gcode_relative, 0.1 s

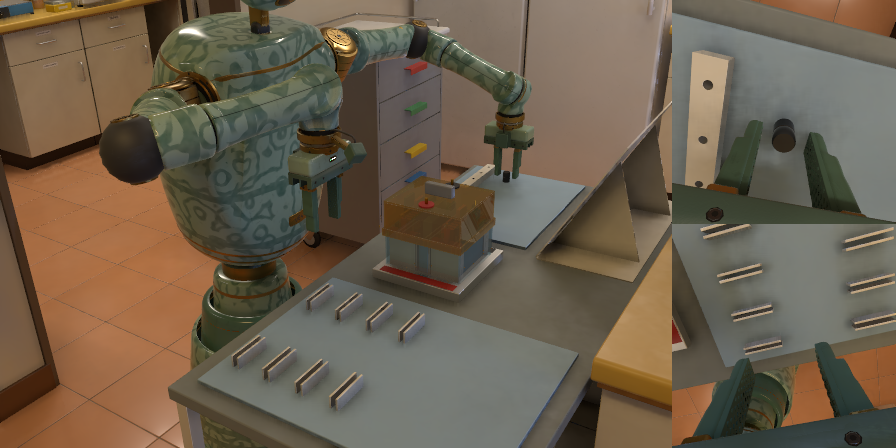R 393 -225 219, 0 0 -100, -2 -100 0, 51. L 406 534 35, 0 0 -100, 100 -1 0, 36. Base. Camera 1043 -1094 725, -53 73 -43, 82 57 -5

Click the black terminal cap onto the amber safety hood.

T2 G91 G1 X0.2 Y0.0 Z-1.2
